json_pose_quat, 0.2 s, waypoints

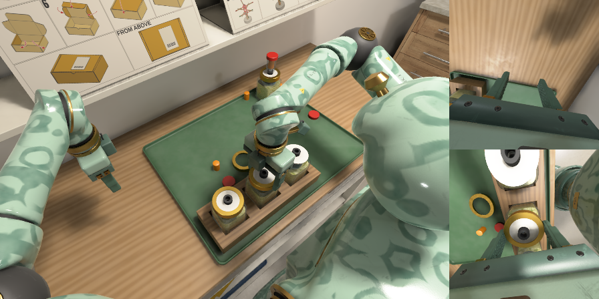R 347 4 138, 0 0 -100, -100 -7 0, 75. L 551 319 180, 0 1 -100, 100 -1 0, 60. Base. Camera 135 260 662, 51 -34 -79, -59 -80 -4
{"right": {"position": [0.347, 0.004, 0.138], "rotation": [0.001, -0.732, 0.681, -0.001], "gripper": 0.075}, "left": {"position": [0.551, 0.319, 0.180], "rotation": [0.003, -0.709, -0.705, -0.004], "gripper": 0.060}, "base": [0.000, 0.000, 0.000]}

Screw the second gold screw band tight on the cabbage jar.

{"right": {"position": [0.346, 0.004, 0.137], "rotation": [0.000, -0.560, 0.829, 0.001], "gripper": 0.065}}
